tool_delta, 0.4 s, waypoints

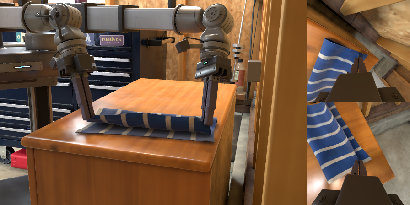R -149 220 749, 26 91 -34, -73 -4 -68, 2. L 119 217 704, -13 89 -43, 43 -34 -84, 2. Camera 989, 0 24 97, 100 -1 0

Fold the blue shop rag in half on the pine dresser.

R511524516498489518498 L488518520504510482503
